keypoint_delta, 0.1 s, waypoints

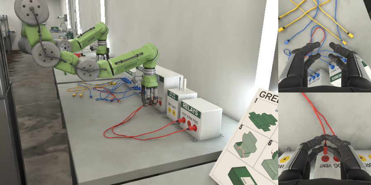R 49 400 1142, 0 100 0, -36 0 93, 0, tips 18 -4 147, 18 7 148, -18 13 146, -18 -10 145. L -244 308 1612, 0 100 0, 36 0 93, 23, tips 18 19 147, 18 -19 147, -18 -19 147, -18 19 146. Base. Camera 454, 0 29 96, 100 0 0

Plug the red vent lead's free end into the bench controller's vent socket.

R501500500502499500501499500t500522487i500468480m500472485r500527485 L500500500501500504498500495t500501500i500500499m500500500r500500500 B500500500
